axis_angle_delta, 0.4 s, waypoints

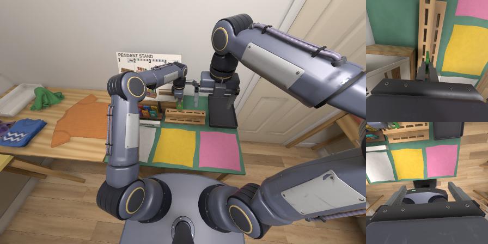R 370 -75 421, 0 0 -100, 0 -100 0, 110. L 605 78 181, 0 1 -100, -100 -1 0, 7. Base. Head 5 55. Camera 45 6 758, 57 5 -82, 9 -100 0

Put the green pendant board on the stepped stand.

right position: 0.0 0.0 0.0
left position: 1.2 -11.9 -1.4; rotation: -0.96 -0.29 0.03 0.2; gripper: 0.4
base: 0.0 0.0 0.0
head: 0.0 -0.1
